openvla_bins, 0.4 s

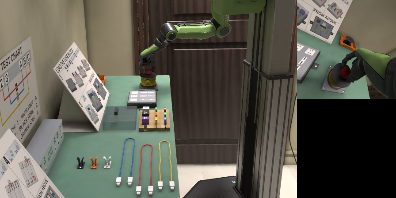R -1 -142 2069, 3 93 37, -96 -8 26, 10, tips -4 29 124, 34 63 125, 7 45 69, -10 42 62. Base. Camera 1527, -2 -93 -37

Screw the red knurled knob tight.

128 128 128 128 128 128 0 138 133 128 123 121 126 128 128 128 128 128 128 128 128 128
